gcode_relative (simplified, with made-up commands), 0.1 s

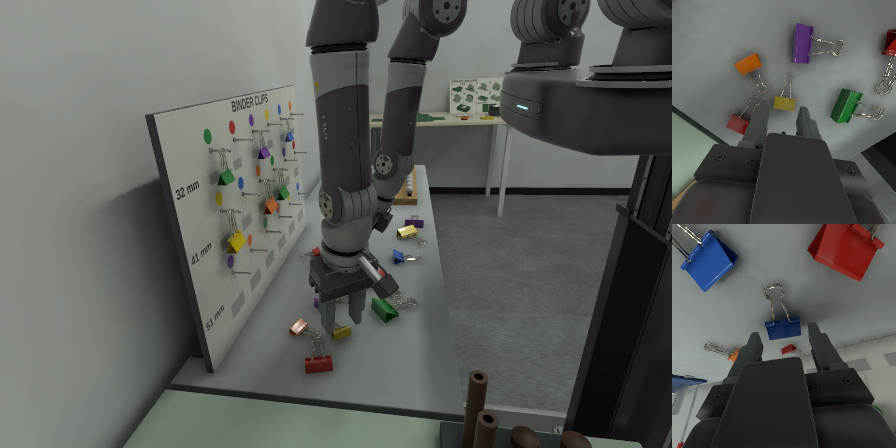R 432 -83 40, 40 -12 -91, 26 96 -1, 67. L 416 179 40, 11 -14 -98, -80 -60 0, 41. Base. Camera 310 678 425, 19 -90 -39, -98 -19 -5

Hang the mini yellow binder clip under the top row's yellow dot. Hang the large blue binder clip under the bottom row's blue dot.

T1 G91 G1 X2.2 Y-0.3 Z-4.9
T2 G91 G1 X0.7 Y-1.2 Z-5.6
